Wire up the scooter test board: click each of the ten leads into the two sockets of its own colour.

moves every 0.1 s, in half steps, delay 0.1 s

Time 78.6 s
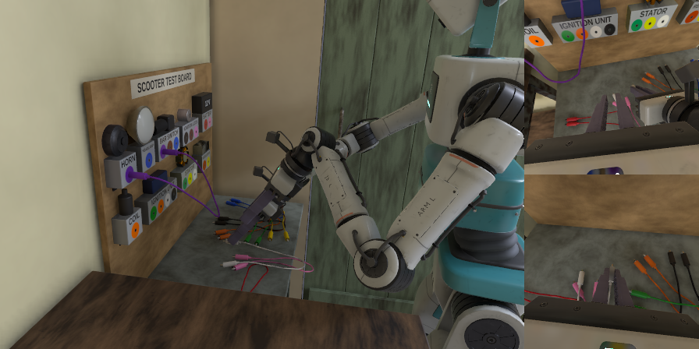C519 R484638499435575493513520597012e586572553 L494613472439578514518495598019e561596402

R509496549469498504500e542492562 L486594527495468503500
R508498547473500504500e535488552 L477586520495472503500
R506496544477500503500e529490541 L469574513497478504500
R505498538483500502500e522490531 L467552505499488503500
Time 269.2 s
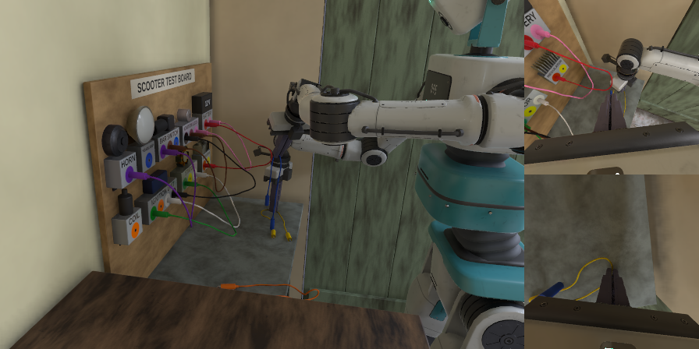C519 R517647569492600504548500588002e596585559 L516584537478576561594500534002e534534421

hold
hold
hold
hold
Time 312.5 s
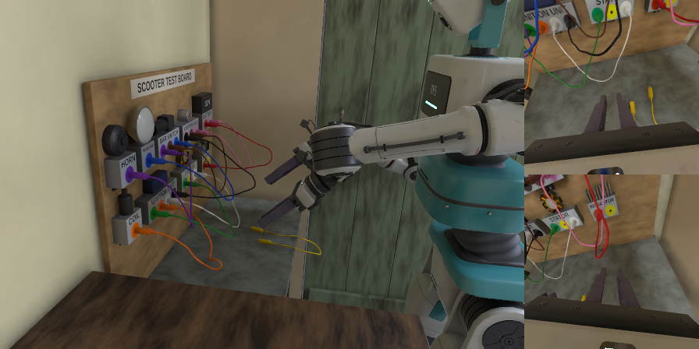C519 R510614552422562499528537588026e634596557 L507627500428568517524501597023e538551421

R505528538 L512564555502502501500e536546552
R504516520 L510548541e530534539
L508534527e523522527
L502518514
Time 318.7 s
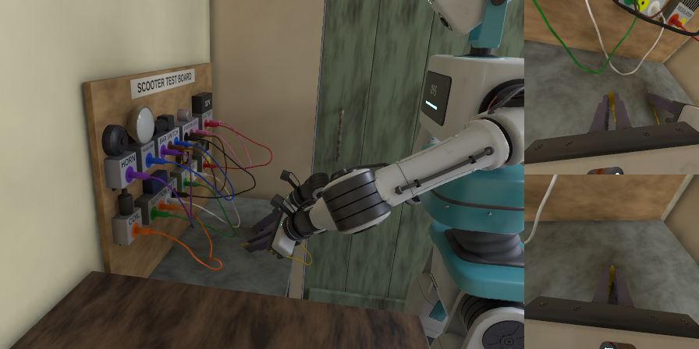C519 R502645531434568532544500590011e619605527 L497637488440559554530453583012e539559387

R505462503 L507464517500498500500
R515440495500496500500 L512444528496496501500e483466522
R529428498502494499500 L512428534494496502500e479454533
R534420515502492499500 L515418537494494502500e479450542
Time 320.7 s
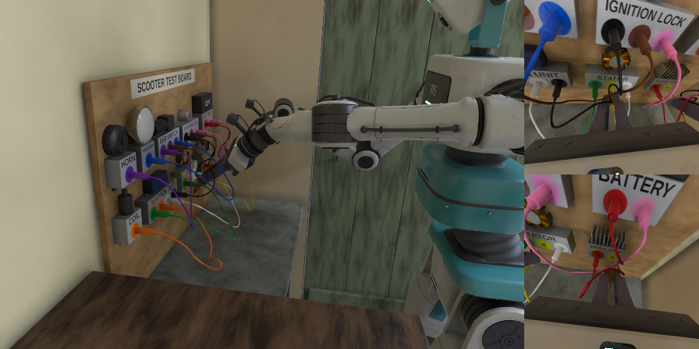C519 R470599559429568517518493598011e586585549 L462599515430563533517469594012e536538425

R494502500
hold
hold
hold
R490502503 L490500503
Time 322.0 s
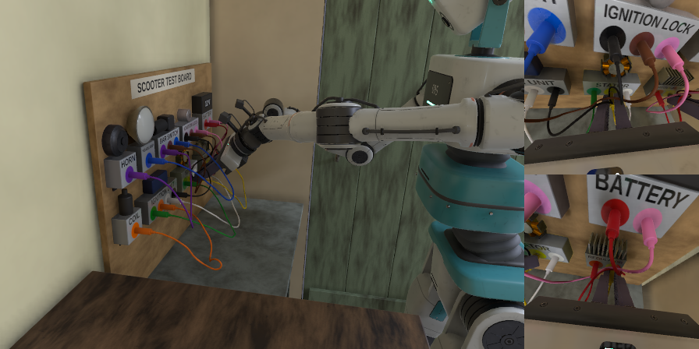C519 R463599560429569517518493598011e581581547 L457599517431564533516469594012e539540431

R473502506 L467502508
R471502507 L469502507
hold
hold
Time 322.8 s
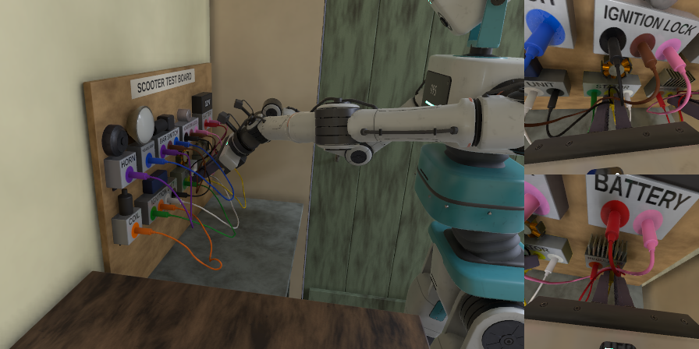C519 R463599560429568517517493598011e581582548 L456599517430563533517469594012e538540430

L498502501500500500500
hold
hold
R504500499 L504498499
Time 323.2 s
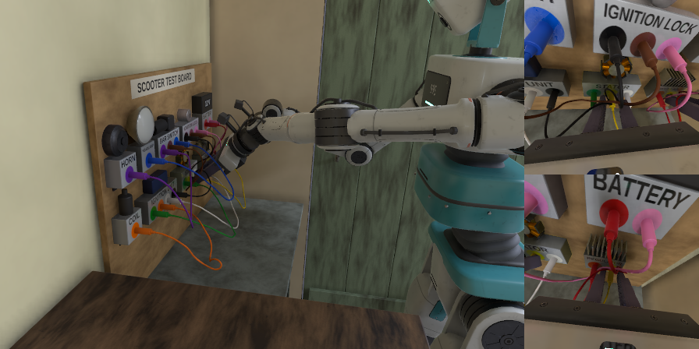C519 R463599560429568518517493598026e581582548 L456599517430564533517469594026e538540430

R520494496 L518494497e492484486
R538488493 L536488494
R559480489 L561482488
R577476485 L578476483
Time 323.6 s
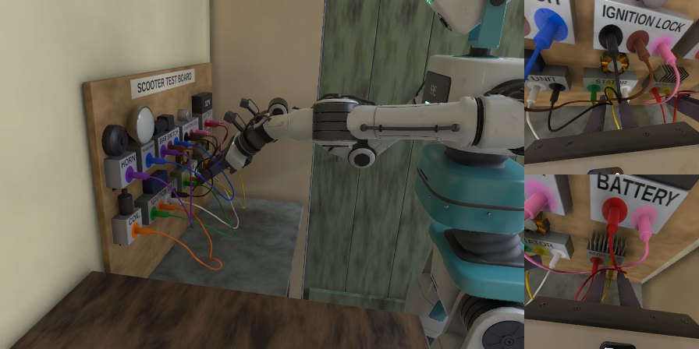C519 R471597559429568518518493598026e586585549 L464597516430563533517469594026e536536424

R591472483 L590472482e485470456
R597470482 L597470484e490466465
R599470483 L599470483e493472475
R597470484 L597470484e494478481
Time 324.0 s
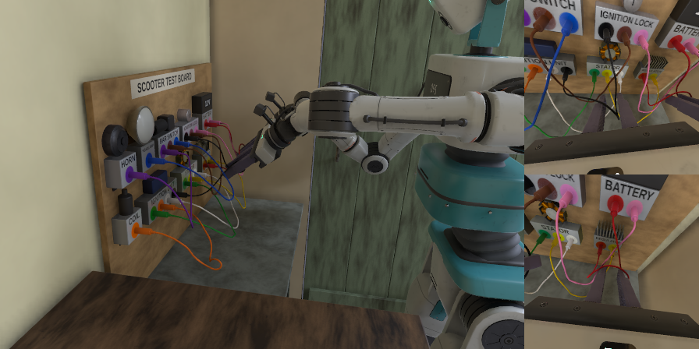C519 R492590555428567518518493598026e599591552 L485590512430563534517469593026e533530416

R591472483e527508507 L591472483e497480490
R581476486e536510510 L583474486e499480496
R563484488 L564482489
R544488493 L544488493
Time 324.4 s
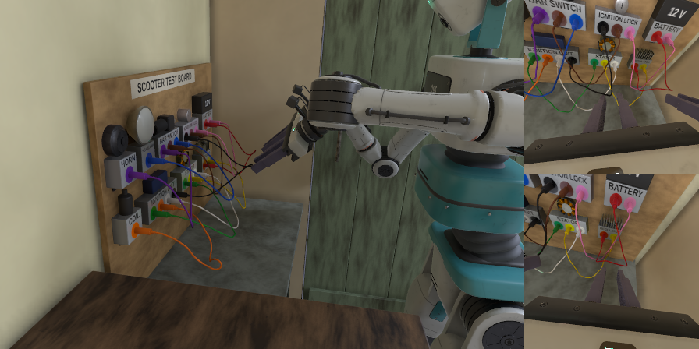C519 R510584552428567518518493598026e608594555 L502584509430563534517469593026e533526414

R524494495 L522494496
L506498498
L500500500
hold
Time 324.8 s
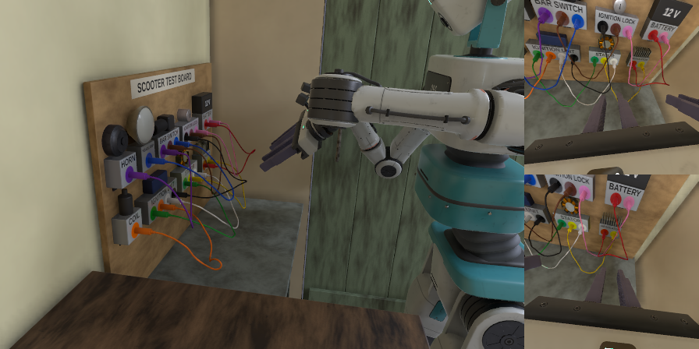C519 R513584551429568518518493598026e609594555 L505584508430563534517469594026e533526414

hold
hold
hold
hold
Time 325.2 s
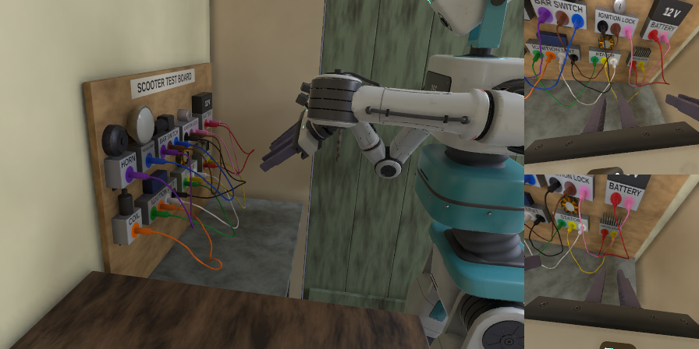C519 R513584551429568518518493598026e609594555 L505584508430563533517469594026e533526415

hold
hold
hold
hold
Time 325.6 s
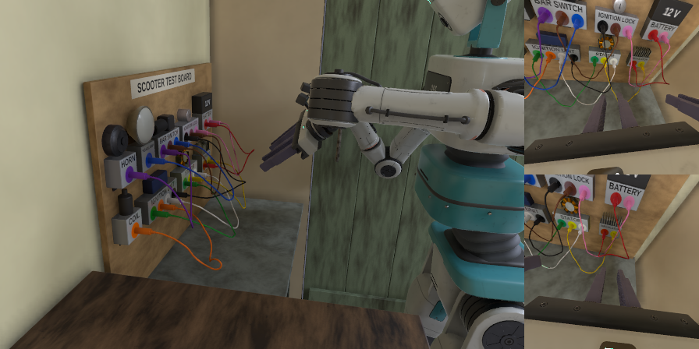C519 R513584551429568518518493598026e609594555 L505584508430563533517469594026e533526415

hold
hold
hold
hold
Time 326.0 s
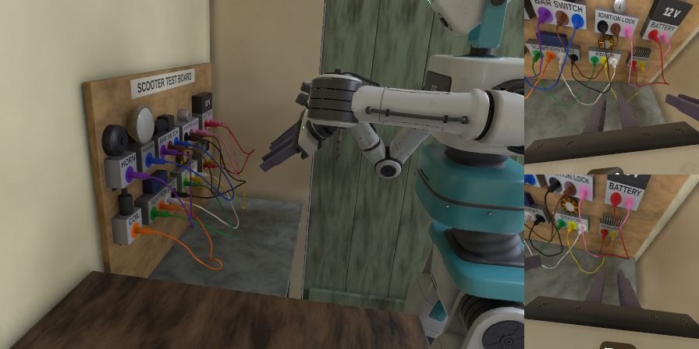C519 R513584551429568518518493598026e609594555 L505584508430563534517469594026e533526415

hold
hold
hold
hold
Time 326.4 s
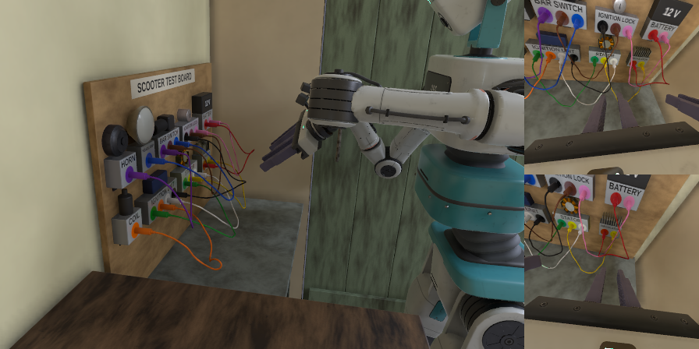C519 R513584551429568518518493598026e609594555 L505584508430563534517469594026e533526415

done
